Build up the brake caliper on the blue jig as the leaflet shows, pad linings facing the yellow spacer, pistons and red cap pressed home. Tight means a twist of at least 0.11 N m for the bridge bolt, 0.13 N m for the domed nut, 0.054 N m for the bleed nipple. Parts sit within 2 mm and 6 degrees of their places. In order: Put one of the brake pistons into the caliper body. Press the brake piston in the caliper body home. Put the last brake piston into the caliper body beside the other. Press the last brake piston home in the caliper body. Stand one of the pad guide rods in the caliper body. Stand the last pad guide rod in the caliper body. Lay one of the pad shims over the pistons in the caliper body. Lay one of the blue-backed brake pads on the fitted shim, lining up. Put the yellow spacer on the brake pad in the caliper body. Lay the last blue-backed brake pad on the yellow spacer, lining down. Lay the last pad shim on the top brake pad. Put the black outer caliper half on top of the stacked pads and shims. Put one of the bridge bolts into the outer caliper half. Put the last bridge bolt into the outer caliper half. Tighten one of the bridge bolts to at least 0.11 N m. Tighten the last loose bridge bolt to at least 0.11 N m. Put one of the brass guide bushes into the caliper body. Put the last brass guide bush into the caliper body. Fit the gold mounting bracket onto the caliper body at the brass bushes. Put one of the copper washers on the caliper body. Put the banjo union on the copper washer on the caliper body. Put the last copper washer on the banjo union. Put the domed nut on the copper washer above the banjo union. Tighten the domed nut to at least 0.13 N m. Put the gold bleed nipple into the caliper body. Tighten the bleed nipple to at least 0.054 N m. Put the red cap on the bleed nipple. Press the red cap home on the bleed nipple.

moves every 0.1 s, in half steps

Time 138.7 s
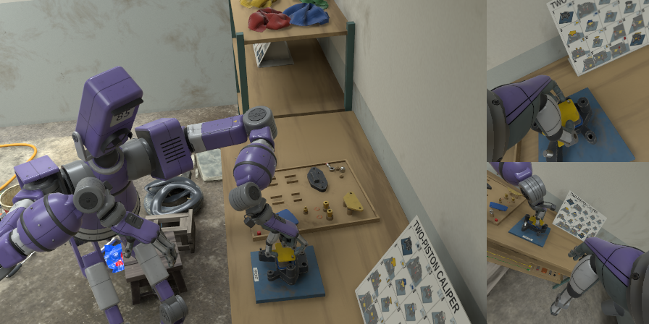C534 R424732500500600500599500486096t515488623i521606624m504606625r487607622e335716486 L509777538498598480400497491028t515482607i516423608m506455563r490457556e496713618

L500526500
L500518500
hold
hold
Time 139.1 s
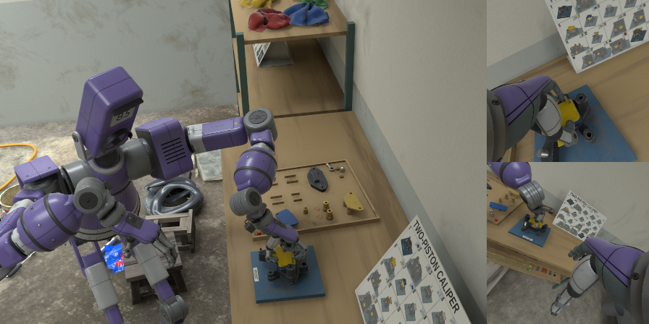C534 R424732500500600500599500486096t515488623i521606624m504606625r487607622e335716486 L509780538499598480400497491028t515482607i516423608m506455563r490457556e496715617

Lt500495499i501507498
Lt500498500i500502500
Lt500501500i500499500
L500496500500498500500t500501500i500498500
L500482500t500502501i500497502
L500466502t499504503i499496504m500500501r500500501
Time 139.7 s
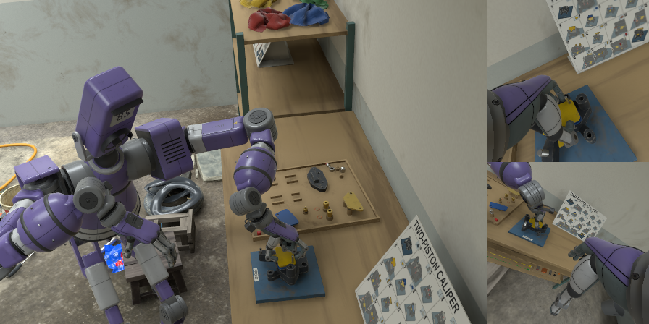C534 R424732500500600500599500486096t515488623i521606624m504606625r487607622e335716486 L509779538499598480401497490030t515483607i516421608m506455563r490457556e496714617

L501464512502500500500t499505504i499497504m500501505r500502505
L501474526504498500500t500504504i499498503m500502507r500503506
L504494550504492500500m500502508r500503507
L506508570506488501500m500500506r500501505
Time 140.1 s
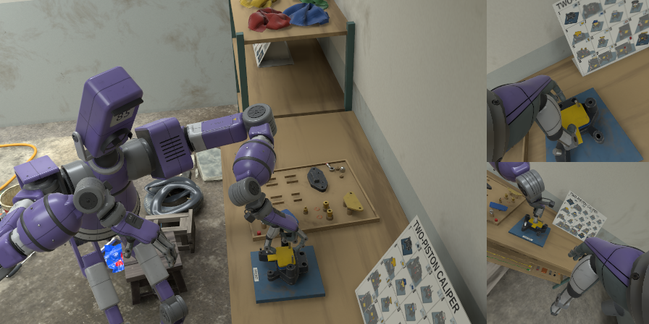C534 R424732500500600500599500486096t515488623i521606624m504606625r487607622e335716486 L509774543499598482401497488036t515488612i515418613m506457570r490460562e496713623

L506518590508486501500m500499504r500500504
L507520598510484501500
L508520604510484501500
L508520604510484501500m500500501
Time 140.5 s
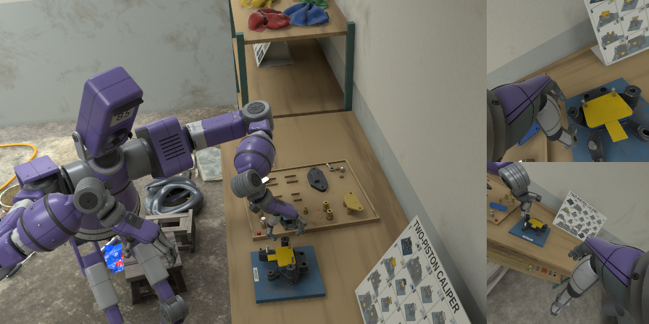C534 R424732500501600500599500486096t515488623i521606624m504606625r487607622e335716486 L511778563500599487403497477036t515488612i515418613m506456573r490460566e494718637

L508520604510484501500
L508520604510482503500
L508520604510482503500
L508520602510484503500
